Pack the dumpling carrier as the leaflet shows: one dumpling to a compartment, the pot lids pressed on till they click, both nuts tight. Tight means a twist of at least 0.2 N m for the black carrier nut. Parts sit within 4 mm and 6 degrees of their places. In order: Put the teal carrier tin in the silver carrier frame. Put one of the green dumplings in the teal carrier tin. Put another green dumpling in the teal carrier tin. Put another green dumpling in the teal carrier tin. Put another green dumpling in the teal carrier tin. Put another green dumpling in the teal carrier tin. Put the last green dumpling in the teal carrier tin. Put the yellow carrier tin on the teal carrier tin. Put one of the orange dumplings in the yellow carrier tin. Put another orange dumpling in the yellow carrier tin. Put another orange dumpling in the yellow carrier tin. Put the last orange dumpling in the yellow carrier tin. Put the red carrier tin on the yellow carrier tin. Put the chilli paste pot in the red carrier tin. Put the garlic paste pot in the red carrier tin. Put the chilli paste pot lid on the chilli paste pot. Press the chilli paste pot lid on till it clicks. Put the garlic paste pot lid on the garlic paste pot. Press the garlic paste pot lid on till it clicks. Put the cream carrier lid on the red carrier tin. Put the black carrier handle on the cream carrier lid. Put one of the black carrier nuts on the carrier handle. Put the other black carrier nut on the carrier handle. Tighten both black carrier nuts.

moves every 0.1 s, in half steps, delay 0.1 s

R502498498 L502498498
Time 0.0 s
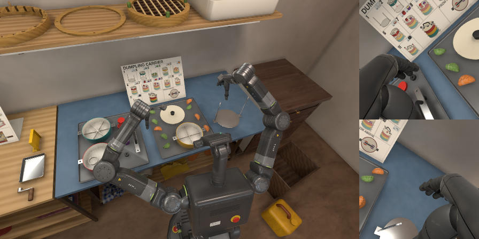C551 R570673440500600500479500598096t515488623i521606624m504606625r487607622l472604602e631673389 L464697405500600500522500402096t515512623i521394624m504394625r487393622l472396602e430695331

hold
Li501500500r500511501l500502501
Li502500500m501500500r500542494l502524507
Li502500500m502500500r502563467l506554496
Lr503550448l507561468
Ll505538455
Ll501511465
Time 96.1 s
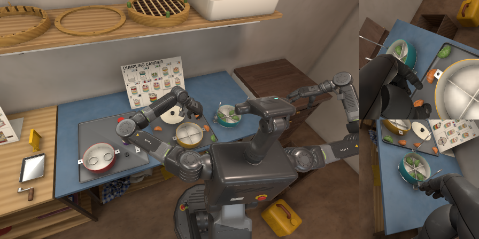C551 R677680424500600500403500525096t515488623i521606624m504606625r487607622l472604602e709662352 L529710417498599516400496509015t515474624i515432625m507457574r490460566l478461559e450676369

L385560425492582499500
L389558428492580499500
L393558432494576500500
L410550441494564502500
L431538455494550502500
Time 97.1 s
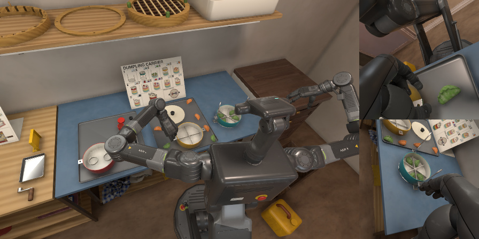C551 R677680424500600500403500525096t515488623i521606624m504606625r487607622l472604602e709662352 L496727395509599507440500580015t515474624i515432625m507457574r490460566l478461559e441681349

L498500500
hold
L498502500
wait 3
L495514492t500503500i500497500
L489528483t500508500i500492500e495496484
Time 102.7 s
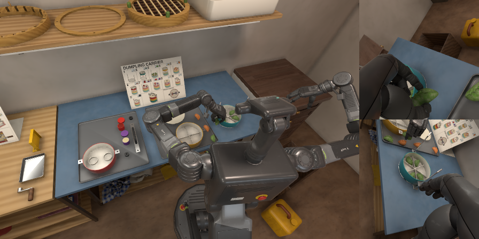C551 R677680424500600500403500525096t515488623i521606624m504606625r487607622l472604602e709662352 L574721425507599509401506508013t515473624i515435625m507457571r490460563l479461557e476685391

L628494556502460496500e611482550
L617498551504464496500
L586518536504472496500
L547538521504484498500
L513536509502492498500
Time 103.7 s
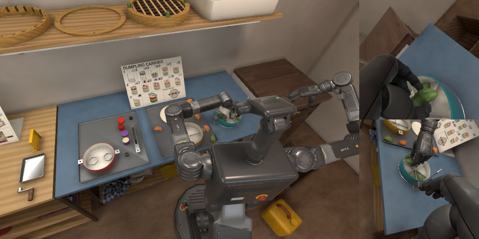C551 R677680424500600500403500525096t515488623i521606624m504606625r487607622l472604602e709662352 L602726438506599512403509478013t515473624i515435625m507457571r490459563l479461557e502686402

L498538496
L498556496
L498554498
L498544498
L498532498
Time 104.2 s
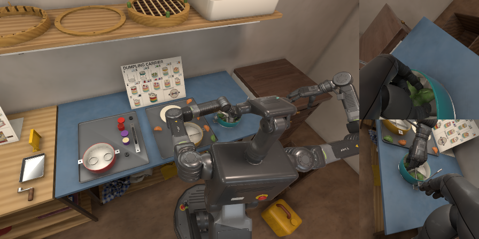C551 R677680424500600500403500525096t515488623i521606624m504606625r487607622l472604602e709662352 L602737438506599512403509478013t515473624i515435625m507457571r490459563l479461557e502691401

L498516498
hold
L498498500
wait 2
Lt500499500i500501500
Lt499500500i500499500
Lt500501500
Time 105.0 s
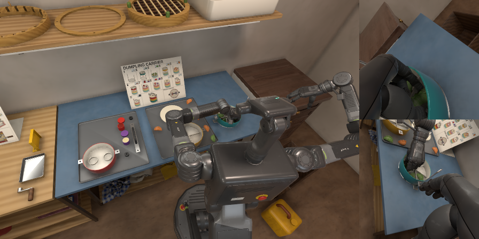C551 R677680424500600500403500525096t515488623i521606624m504606625r487607622l472604602e709662352 L602740438506599512403509478012t515473624i515435625m507457571r490459563l479461557e503693400

Lt500502500i500498500
hold
hold
Lt500503500i500497500
Li499497500
Li499496500
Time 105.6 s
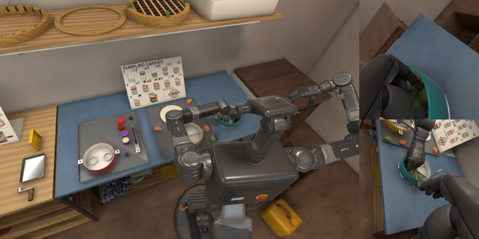C551 R677680424500600500403500525096t515488623i521606624m504606625r487607622l472604602e709662352 L602740438506599512403509478013t515474624i516435625m507457571r490459563l479461557e503693400

Lt499504501i499496501
hold
L498496500t499505501i499495501
L498480500
L496462498
L490440493500500500500t499504500i499495501e491462509
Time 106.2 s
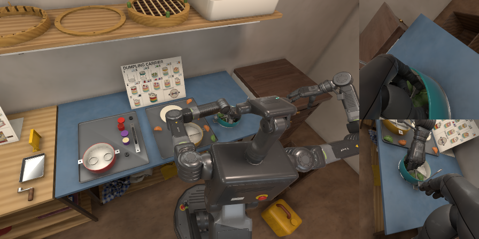C551 R677680424500600500403500525096t515488623i521606624m504606625r487607622l472604602e709662352 L602738438506599512403509478017t515476624i515432625m507457571r490459563l479461557e503693400

L477434482t500499500i500499500m500500501r500500501l500500501
L444442464496500502500t500497500i500501500m500500502r500500502l500500502
L410462443492500503500
L391474432490500505500m499500502r500500502
L387476430490502505500l500500501
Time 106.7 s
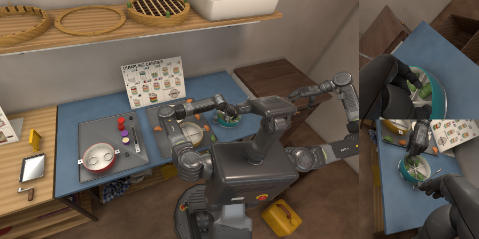C551 R677680424500600500403500525096t515488623i521606624m504606625r487607622l472604602e709662352 L590726430505599509403507478017t515476624i515430626m507457572r490460565l479461559e492686399

L389480428490502505500
L395482432490502505500e409480449
L414484444490500505500
L433488457492500505500m500499501
L464494475
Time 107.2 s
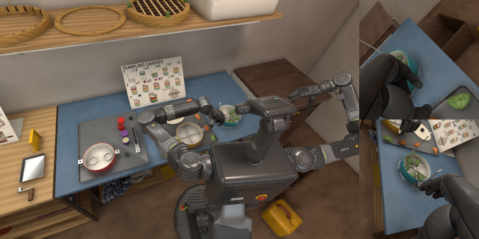C551 R677680424500600500403500525096t515488623i521606624m504606625r487607622l472604602e709662352 L565721414501600502403501478017t515475624i515430626m506457573r490460566l479461560e469682387

L485498489
hold
hold
hold
L503520492504514500500t500504500i500497500
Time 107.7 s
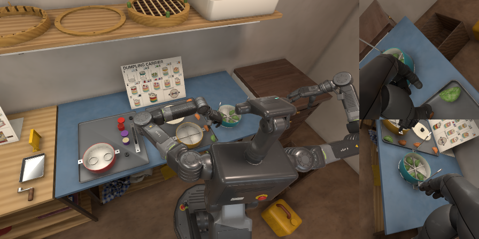C551 R677680424500600500403500525096t515488623i521606624m504606625r487607622l472604602e709662352 L563721412500600500402500478017t515475624i515430626m506456574r490460566l479461560e465681385

L509544485510526501500
L514568477514536501500
L516574477514538501500
L511572483510528501500
L505558490506514498500
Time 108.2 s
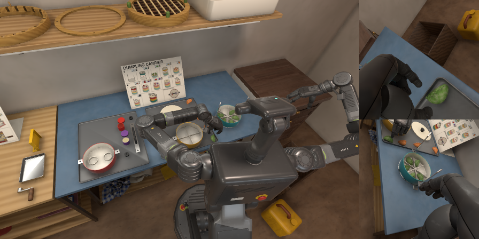C551 R677680424500600500403500525096t515488623i521606624m504606625r487607622l472604602e709662352 L566734409500600509400500502023t514479625i515428626m506456574r490460566l479461560e467688385

L494538496
L486520497
L482512499
L484516499500500502500
L488516501i501503499
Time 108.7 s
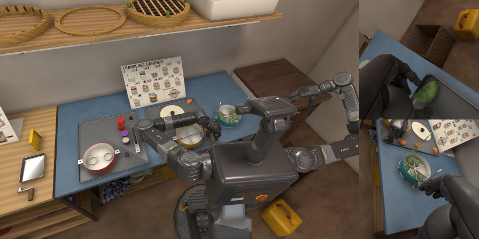C551 R677680424500600500403500525096t515488623i521606624m504606625r487607622l472604602e709662352 L565740408502599511400502506025t514479625i514424626m506456574r490460566l479461560e466692382

Li501505499
Li502506499
Li502508500
hold
L490498499i502509500
L490468499i502510500e499474510
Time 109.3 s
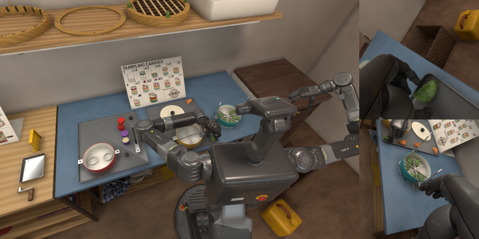C551 R677680424500600500403500525096t515488623i521606624m504606625r487607622l472604602e709662352 L564741408503599511400502506025t515479624i515423625m506456574r490460566l479461560e466693382

L494440500i501507500e501460514
L498422500i499498500
L500438498i499496500
L500466498
hold
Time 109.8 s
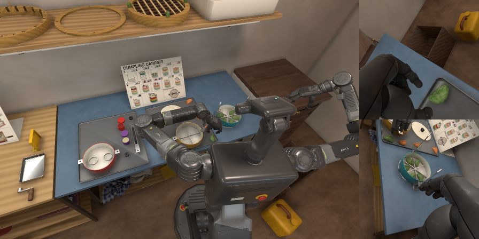C551 R677680424500600500403500525096t515488623i521606624m504606625r487607622l472604602e709662352 L563728408501599511400500506022t515479624i516428625m506456574r490460566l479461560e465685384

hold
hold
L487496519t500503500i499496500
L479494535500498500500
L480494531
hold
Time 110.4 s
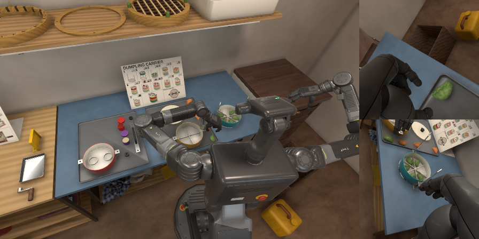C551 R677680424500600500403500525096t515488623i521606624m504606625r487607622l472604602e709662352 L562727411500599510400500505026t514481624i515425625m506456574r490460566l479461560e465684384

hold
hold
L513522485t500497500i500503500
L524548472t501495500m500500499r500500499l500500499
L524566468m500500498r500500498l500500498
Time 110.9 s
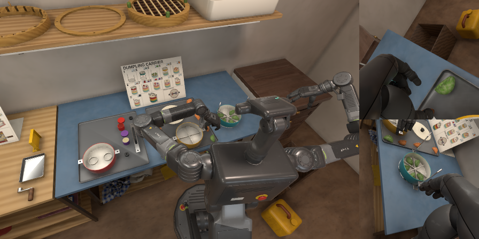C551 R677680424500600500403500525096t515488623i521606624m504606625r487607622l472604602e709662352 L561728412500599511400500505027t514482624i515424625m506456574r490460566l479461560e465685383

L514564477500502498500t500499500m500501500r499500500l501500500
L499546490t500501500m500500501r500500501l500500501
L488526495
L484512499
L488508499
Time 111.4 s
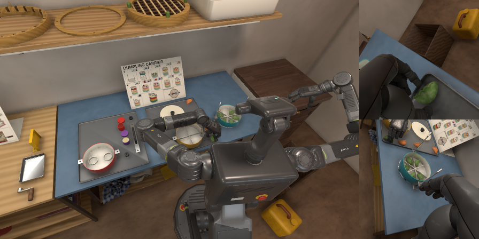C551 R677680424500600500403500525096t515488623i521606624m504606625r487607622l472604602e709662352 L564741408501599510400500505022t515479624i515427625m506457574r490460566l478461559e466692382

L492506499
hold
hold
hold
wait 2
Lt500495500i500505500
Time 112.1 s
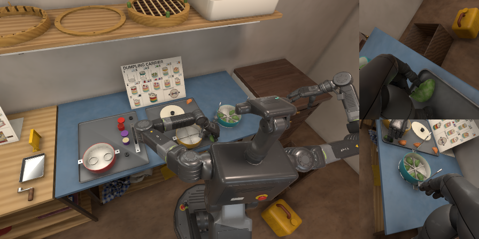C551 R677680424500600500403500525096t515488623i521606624m504606625r487607622l472604602e709662352 L563743408501599510400500506023t515479624i515427625m506456574r490460566l478461560e465693381

hold
Lt500495500i500505500
Lt500495500i500505500
Lt500496500i500505500
Lt500495500i500505500
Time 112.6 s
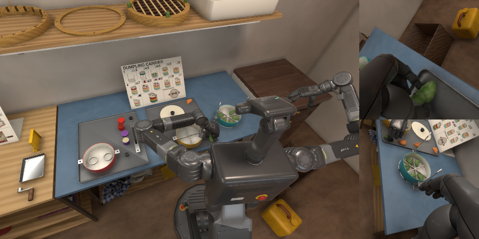C551 R677680424500600500403500525096t515488623i521606624m504606625r487607622l472604602e709662352 L563743408501599510400500505014t515473625i515432626m506456574r490460566l478461560e465693381

Lt500498499i500503499m500500499r500500499l501500499
Lt500498499m500500498r500500498l501500498
Lm500500497
Lr500500498l500499498
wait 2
L498480498
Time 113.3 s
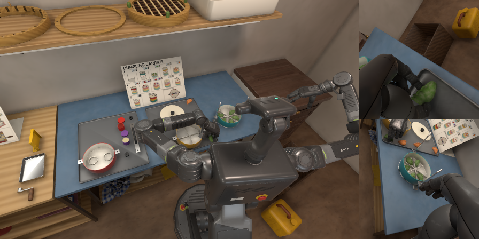C551 R677680424500600500403500525096t515488623i521606624m504606625r487607622l472604602e709662352 L563743408501599510400500505013t515472624i515434625m506456571r490460563l479460557e465693381

L498458498e499474510
L498426500e497458514
L500404502e503448518
L503380508500498500500
L511372519500496502500
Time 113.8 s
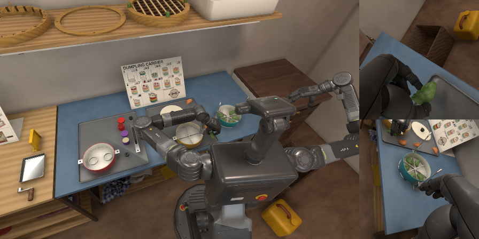C551 R677680424500600500403500525096t515488623i521606624m504606625r487607622l472604602e709662352 L563730408501599511400500505012t515472624i515434625m506456571r491460563l479460557e464686383

L523378544500494502500
L537392569500490504500
L549412594500486504500
L556430606500484506500e588446555
L560440613500484504500e597450549
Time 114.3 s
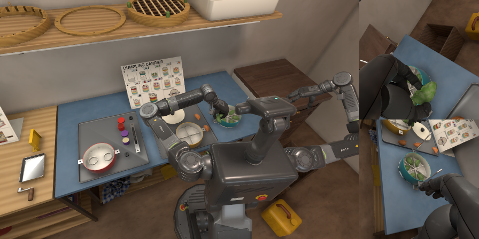C551 R677680424500600500403500525096t515488623i521606624m504606625r487607622l472604602e709662352 L569703421498599510400498499012t515472624i515434625m506456571r491460563l479460557e475672393

L560442615502484504500e605450544
L560444613502484504500e614454536
L560452613502484506500e620456527
L558482611502484504500e625470521
L553522602502484504500
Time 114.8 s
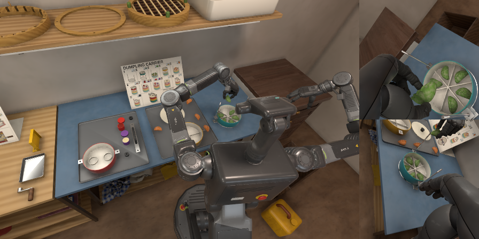C551 R677680424500600500403500525096t515488623i521606624m504606625r487607622l472604602e709662352 L584689449492599508401494486012t515472624i515434625m506456571r491460563l479460557e501660403

L535576571
L515614537504494502500
L499638512
L496632500e490570499
L496612496e494558498
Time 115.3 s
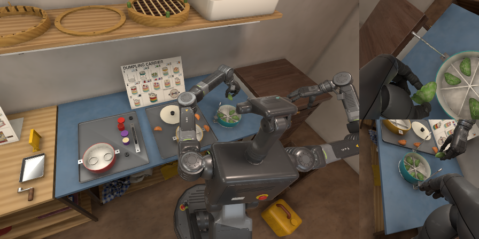C551 R677680424500600500403500525096t515488623i521606624m504606625r487607622l472604602e709662352 L592708464489599508403491478012t515472624i515434625m506456571r491460563l479460557e517667405

L498582498e500542498
L498544498t500497500i500502500m500500499r499500499
L498518498
hold
Lt500496499i500504499
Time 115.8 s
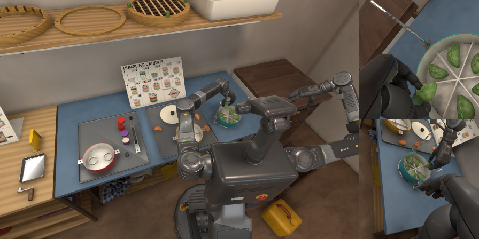C551 R677680424500600500403500525096t515488623i521606624m504606625r487607622l472604602e709662352 L592726464489599508403491478012t515472625i515434626m506456570r490460563l479460557e516677405

hold
hold
hold
L498496496
hold
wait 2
